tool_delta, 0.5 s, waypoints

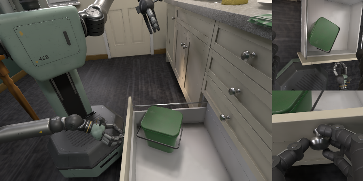R -145 586 444, 87 50 -3, -3 0 -100, 30, tips 0 -22 144, 23 9 143, 0 26 147, -23 14 146. L 83 157 786, 32 89 -32, -5 -32 -95, 125, tips 0 72 145, 23 -70 147, 0 -70 147, -23 -70 147. Camera 810, -6 57 82, 99 10 0

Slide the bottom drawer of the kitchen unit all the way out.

R501500499500500500508t500494500i500507501m500506500r500507500 L499540594468505525466t500485500i500520500m500520500r500520500
